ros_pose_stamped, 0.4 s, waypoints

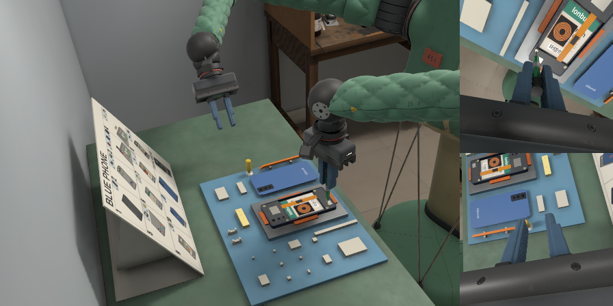R 765 -188 158, 19 68 -71, 96 -26 0, 24. L 688 108 115, 0 0 -100, 5 -100 0, 12. Camera 1265 716 829, -39 -70 -60, -83 55 -10
right_pose: {position: {x: 0.7655, y: -0.1879, z: 0.1584}, orientation: {x: -0.734, y: -0.561, z: -0.305, w: 0.232}}
right_gripper: {position: 0.0243}
left_pose: {position: {x: 0.6885, y: 0.1083, z: 0.1154}, orientation: {x: 1.000, y: 0.023, z: 0.000, w: 0.001}}
left_gripper: {position: 0.0122}

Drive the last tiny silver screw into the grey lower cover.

right_pose: {position: {x: 0.7655, y: -0.1878, z: 0.1579}, orientation: {x: -0.734, y: -0.561, z: -0.304, w: 0.231}}
left_pose: {position: {x: 0.6886, y: 0.1086, z: 0.1129}, orientation: {x: 0.916, y: -0.401, z: 0.000, w: 0.001}}
left_gripper: {position: 0.0000}
